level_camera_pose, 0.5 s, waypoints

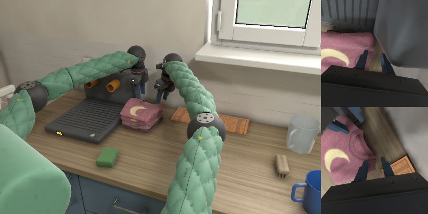R -8 639 1282, -25 94 22, 68 1 73, 38. L -112 636 1333, 4 99 9, 41 -10 91, 37. Camera 744, -1 47 88, 100 2 0
R498660570475594522568501573038 L472659583504599509541490591037

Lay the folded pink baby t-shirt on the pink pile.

R498667570475594522568501573038 L472667583504599510541490591037
